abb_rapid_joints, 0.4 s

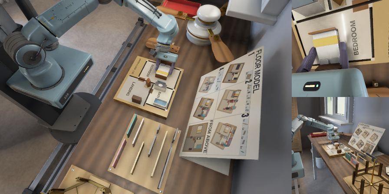R joints -67 72 -65 83 8 80 -107, 557 232 47, 1 -56 -83, -100 0 -1, 62. Torso joints 448. Base. Camera 694 -287 688, -18 47 -87, 93 36 0
MoveAbsJ [-67.0,72.2,-65.2,82.8,8.0,80.4,-106.7], vmax, fine, tool0;
g_MoveTo 61.6;
Set_torso [448.2];
Set_base [0.0,0.0,0.0];

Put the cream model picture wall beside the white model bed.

MoveAbsJ [-66.9,67.8,-66.9,82.7,3.4,83.8,-109.1], vmax, fine, tool0;
Set_base [0.0,-0.2,0.0];
